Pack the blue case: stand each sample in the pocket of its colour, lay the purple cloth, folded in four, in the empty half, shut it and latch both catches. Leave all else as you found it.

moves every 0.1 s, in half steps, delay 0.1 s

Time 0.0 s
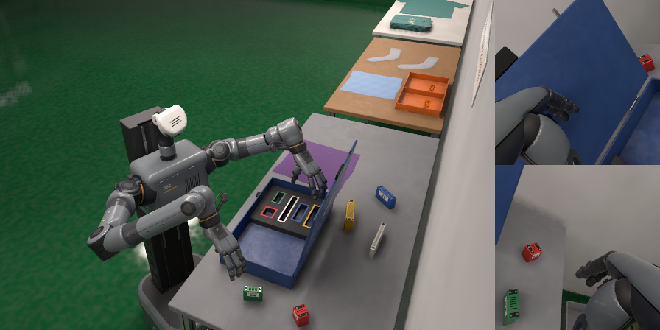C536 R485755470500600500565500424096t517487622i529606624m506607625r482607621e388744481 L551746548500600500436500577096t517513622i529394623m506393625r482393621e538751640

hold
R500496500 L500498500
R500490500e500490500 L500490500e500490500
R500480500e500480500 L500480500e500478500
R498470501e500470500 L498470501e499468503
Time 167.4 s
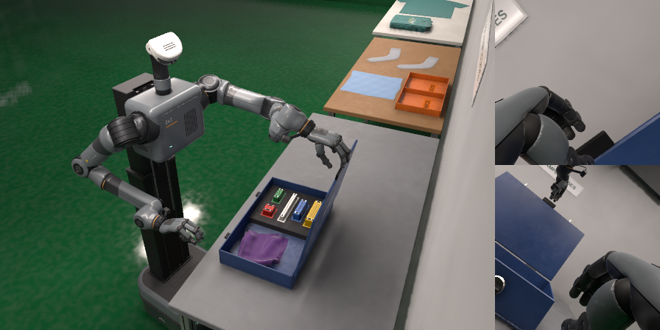C536 R450788524569564466558423472027t517525623i526569624m506569624r487540567e335749594 L574710534538591481419542540031t517477624i526429625m506430624r487460567e526712636

L509528496t500498500i500501500m500501500r500500499
L505516496t500501500r500499500
Lr500500501
hold
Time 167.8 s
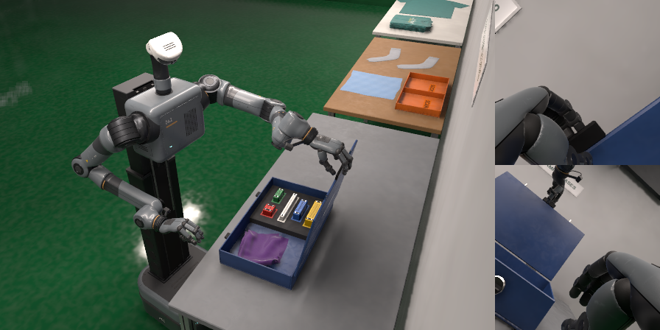C536 R450788524569564466558423472027t517525623i526569624m506569624r487540567e335749594 L576716533538591481418542540025t517473623i526431624m506431624r487460566e526715636

Lt500498500i500503500m500502500
Lt500495500i500505500m500505500
Li500505500
Lt500496500i499505500m500505500
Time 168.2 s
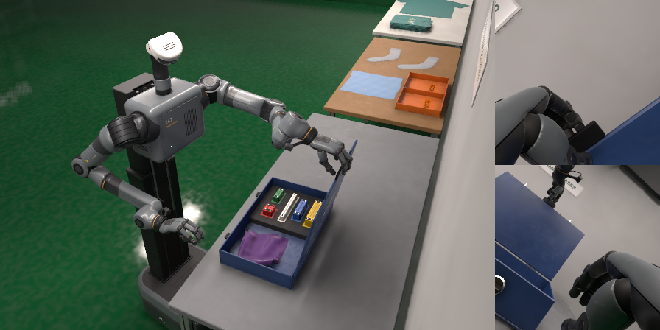C536 R450788524569564466558423472027t517525623i526569624m506569624r487540567e335749594 L576716533538591481419542540021t517472624i525434625m506434624r487460567e526715636

Lt500496500i499505500m500505500
Lt500496500i499505500m500505500
Lt500496500i499506500m500505500
Lt500496500i499506500m500505500
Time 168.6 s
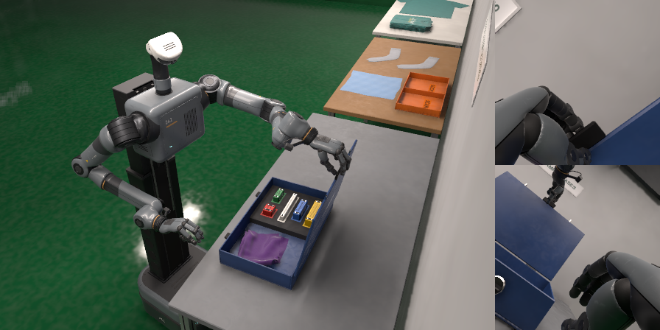C536 R450788524569564466558423472027t517525623i526569624m506569624r487540567e335749594 L576716533538591481419542540011t517468624i525440625m506440625r487460567e526715636

Lt500499499i500502499m500501499
Lt500495498i500503498m500501498r500500499
Lt501491497i500504498m500503498r500500497
Lt501489497
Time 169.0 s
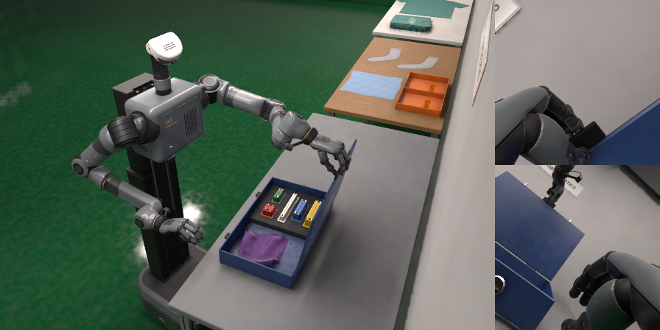C536 R450788524569564466558423472027t517525623i526569624m506569624r487540567e335749594 L576716533538591481418542540009t517467623i525442625m506441624r487460567e526715636

L497498502t501491498r500500497
L477496512499500496500i500505498m500504498r500500497
L452494523497500492500i500506498m500505498r500500497
L431496534496500491500t501491497r500500497
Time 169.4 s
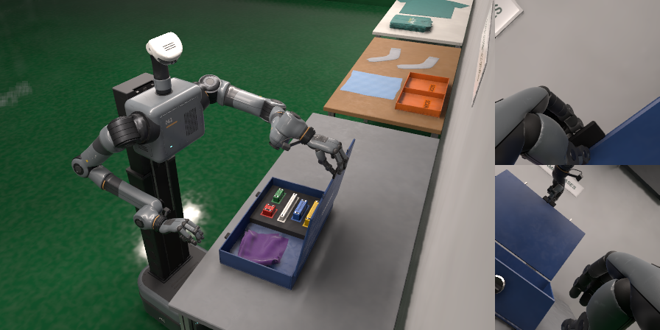C536 R450789524569564466558423472027t517525623i526569624m506569624r487540567e335749594 L572716534539590481419544540007t517465623i525442624m506441624r487460562e526716638

L420498540496500491500e504524539
L423502537496500491500r500500497e503520535
L432506533497500492500e500520527
L434510532497500492500e497522522
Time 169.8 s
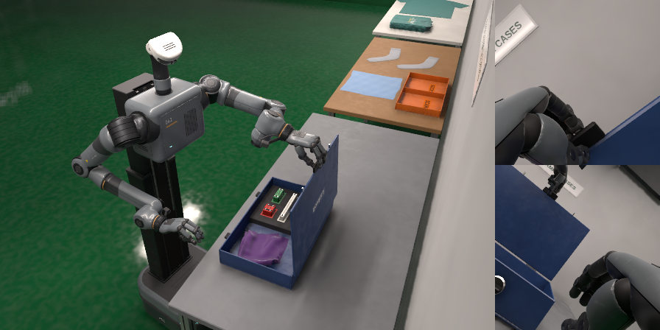C536 R450788524569564466558423472027t517525623i526569624m506569624r487540567e335749594 L558715541545586478422550538006t517465623i524443624m506442624r487460560e527721645

L432516533497500492500r500499499e497522522
L428520534496500491500e495524521
L429524532497500492500e493526518
R500500500 L435528530497500492500r500499499e492524516
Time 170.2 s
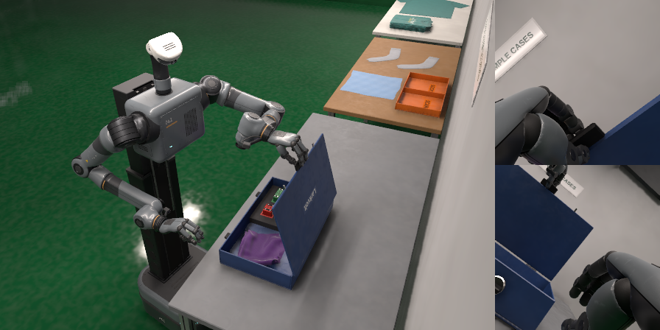C536 R450788524569564466558423472027t517525623i526569624m506569624r487540567e335749594 L542719549551582475427557536005t517464623i524443624m506443624r487459558e526726651

L442530526497500492500e492522513
L440536527497500492500e491524512
L435542530497500492500e488526511
L439546528497500492500e487526510
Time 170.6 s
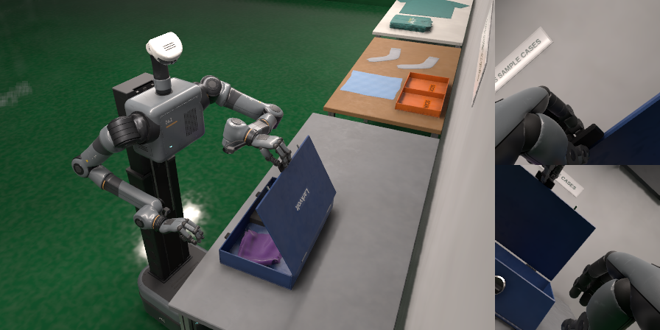C536 R450789524569564466558423472027t517525623i526569624m506569624r487540567e335749594 L529725556556578472430563535004t517464623i524444624m506443623r487458557e524731654

L446544525495500494500e486526508
L448548524495500494500e486526508
L449552523497500492500e486524505
L449558523497500492500e479534508
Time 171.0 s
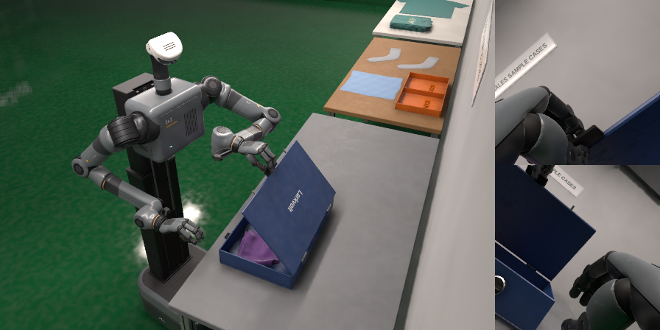C536 R450788524569564466558423472027t517525623i526569624m506569624r487540567e335749594 L517735561561573470434568532004t516464623i524444624m506444623r487458557e521737657

L449564523496500491500e465554513
L454564519497500492500e453566520
L462560516497500492500e447566527
L464564515497500492500t502491498i500502500m500501500r500499500e442562533
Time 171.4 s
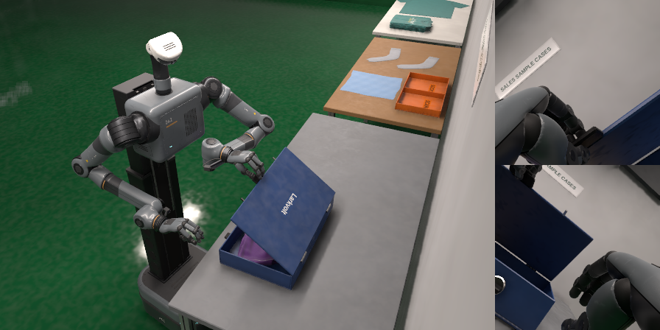C536 R450788524569564466558423472027t517525623i526569624m506569624r487540567e335749594 L508747566565569468438573530004t516465623i524444624m506444623r487458557e515747660

L464572515497500492500e440558537
L467574512496500491500e438550541
L471574511496502491500e451536534
L476572508497502492500e470520520
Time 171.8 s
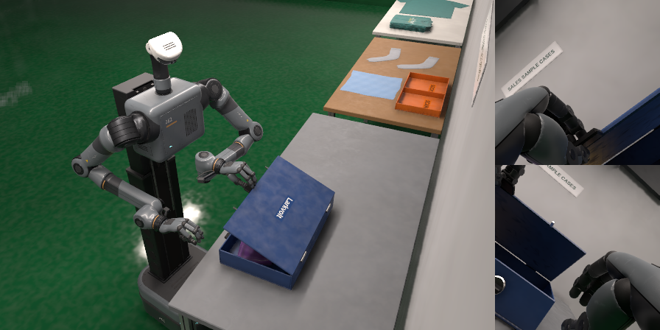C536 R450788524569564466558423472027t517525623i526569624m506569624r487540567e335749594 L500762570570563466443578527005t516465623i524444624m506444623r486457557e502759667

L480570507497500492500e480514510
L484572505497500492500t503490497i500503499e481512504
L485574504497502492500e483512500
L488564501496502495500e486510498
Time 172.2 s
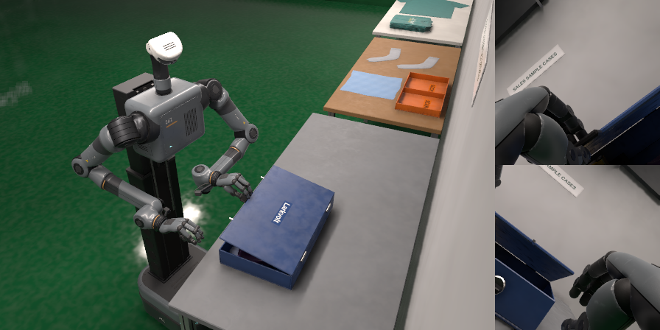C536 R450788524569564466558423472027t517525623i526569624m506569624r487540567e335749594 L496777572574557464449582525006t516466624i524444624m506443623r486457557e496763671

L493550500498500497500
L496536498499500498500
L496530498
L498528497500500500500
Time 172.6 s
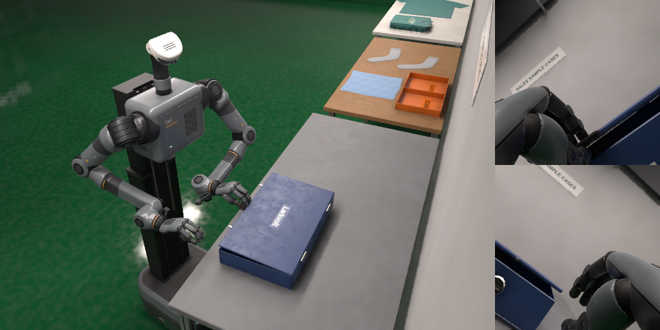C536 R450788524569564466558423472027t517525623i526569624m506569624r487540567e335749594 L495787572576553463452585523008t517468624i524444624m506442624r486457557e494765670

L498524497500500500500t502491497i500502499m500502499
L499516498t501496499i500501500m500501500
Lt500499500i500499500m500499500
Lt500501500i500499500
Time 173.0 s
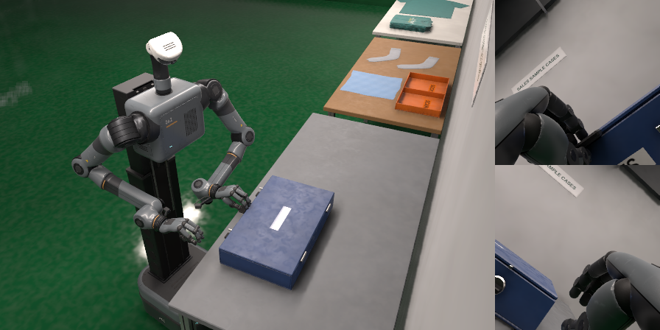C536 R450788524569564466558423472027t517525623i526569624m506569624r487540567e335749594 L495790572577552463453585523010t517468624i524442625m506441624r486457557e492766670

Lt500502500i500499500m500499500
Lt500503500i500498500m500498500
Lt500504500i501494500m500495500r500501501
L500502497t500502500i501494500m500494500r500501505
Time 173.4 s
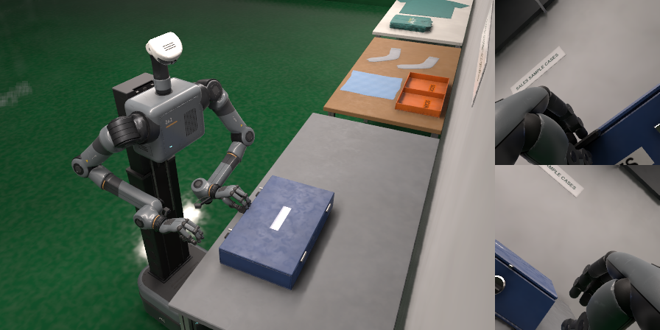C536 R450789524569564466558423472027t517525623i526569624m506569624r487540567e335749594 L495790572576553463452585523015t517471624i525440625m506439624r486457557e492766670

Li501494500r500503507
Li500498500m500499501r500502507
L497500502t500501500i500498500m500499501r500501505
L478500511m500499500
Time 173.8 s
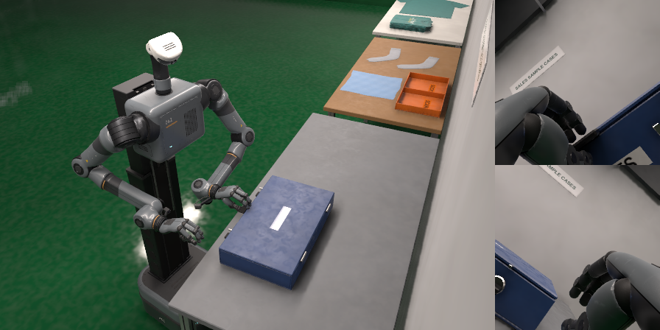C536 R450789524569564466558423472027t517525623i526569624m506569624r487540567e335749594 L495791572576553463452585523022t517472624i525434625m506434625r487460564e492766670

R502502503t500502500i500498500m500498500 L462502526r500500502e469512523
R510510517499500498500t500503500i500499500m500499500 L464508549e469508548
R523518535498500497500t500507499i500498500m500497499r500500498 L480516574e470498574
R538528551498500494500t500501500i500501500m500499500r500499500 L507522590501500502500e490482584
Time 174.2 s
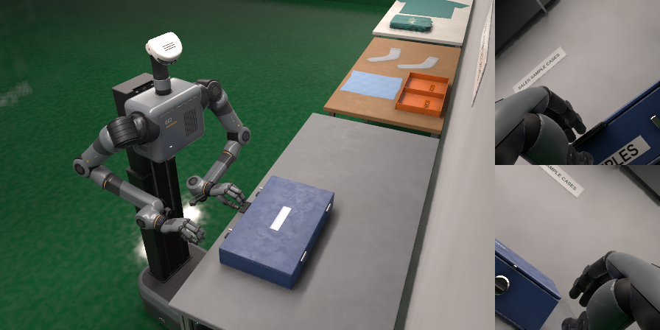C536 R451790525569564466557423472025t517526623i525568624m506568624r487540567e336749595 L489792577576553463452584524024t517473624i525433625m506433624r487460566e487767675

R545532561497500492500t500503500i500498500m500498500r500500499 L528528594
R548534561495500494500t500497501i500500501m500500501r500500501 L538530594501500502500
R544534559495500494500i500499500 L537528590501500502500
R537530553497500492500m500501500 L529524573501500502500
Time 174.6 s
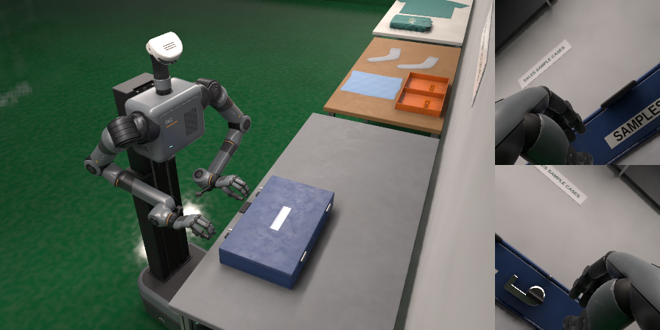C536 R460796538572559464553420474021t517529623i525567625m506566624r487540566e344753603 L493797597575555463451584524024t517473624i525433625m506433624r487460567e488761693

R528524541 L521516555
R517514522 L511508529
hold
hold
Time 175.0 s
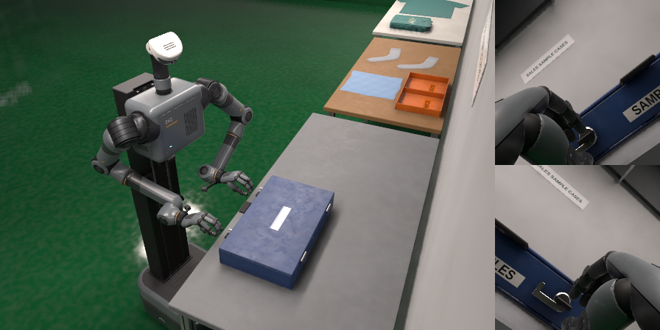C536 R466801547574556463551417475023t517527624i525567624m506567624r487540566e349755607 L497801610575555463450583525024t517473624i525433625m506433624r487460567e490754701

hold
R500500500499500498500
hold
R504500499499500496500 L504502499498500497500
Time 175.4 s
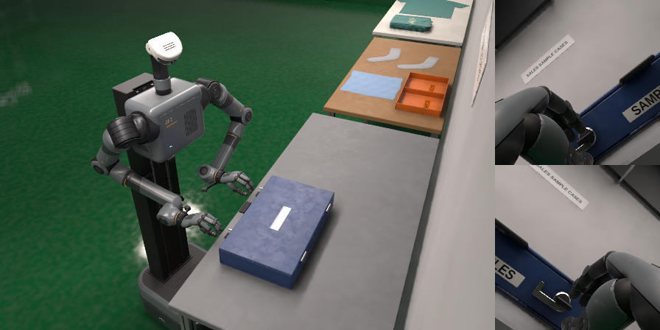C536 R466801547574556463550417476023t517527624i525567624m506567624r487540566e349756606 L497801610575555464450583525024t517473624i525433625m506433624r487460567e490754701

R510502497496500488500e502514476 L510502497494500489500
R516506495490500480500e508526457 L519500496490500480500
R525508494485500474500e515536444 L527500493487500475500
R528508491487500475500t500503499e522536442 L530502490487500475500t500497499i500501500m500501500e495514484
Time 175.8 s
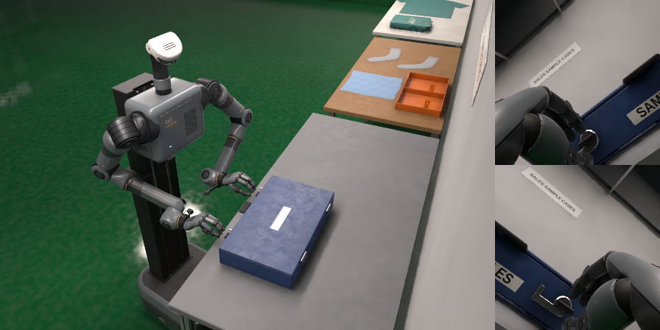C536 R469801546580545461540411480023t517527624i525567624m506567624r487540566e350759602 L500801609580545461460589520024t517473624i525433625m506433624r487460567e490756699

R529506489491500482500t500508498i500498499m500497499r500500499e522532446 L532500489490500480500t501493498i500503499m500502499r500500499e487514492
R526504488496500488500t500505500i500496500m500495500r500500501e521522457 L527500490496500488500t500494500i500505500m500505500r500499500e490508497
R520502490501500492500e515516469 L518502491501500492500t500497500e499502496
R512500493507500492500t500501501m500496501r500500501e508508481 L512500493507500492500t500499501i500503501m500504501r500500501e505498496
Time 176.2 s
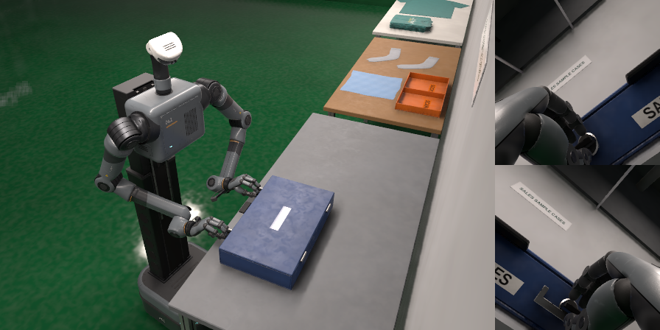C536 R476802544585532458528405485015t517532623i525564624m506564624r487540567e355765590 L507800607585532459472595515015t517468623i525436624m506436624r487460566e489758697

R505500496512500493500t500503500i500497500m500495500e502504489 L506500495512500493500t500497500i500505500m500504500
R505502496516500495500t500504500i500498501m500495500 L505500496516500495500i500504500m500505500
R505502496516500495500t500502500i500498501m500495500 L505502496518500494500t500501500i500505500m500505500
R503500498522500493500t500499500i500498501m500499500e499498498 L503500498521500492500i500499500m500505500
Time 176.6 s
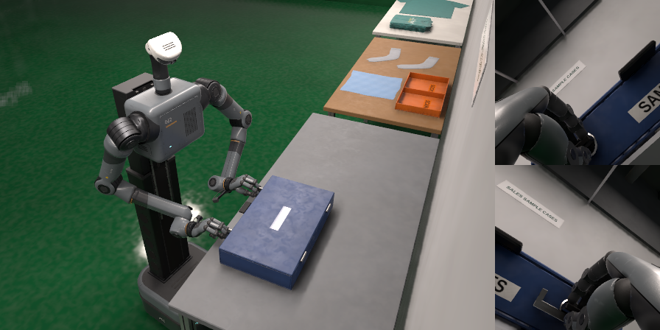C536 R476802543587531461523406476008t517534624i525559624m506559625r487540567e356767587 L508800606587531462476594524008t517467624i524442624m506442625r487460567e490758697

R502502496527500490500i500497501e496500491 L503502498527502490500m500505500
R502502496532500489500i500496500e497500492 L503502498532502489500t500499500i500501500m500503500
R502502496536502488500i500495500 L502502496535502487500t501489497i500506499m500503498r500500498
R502504496538502487500t501508498i500498499m500496499r500500499 L502504496536502485500t502479493i499511497m500507495r500500497
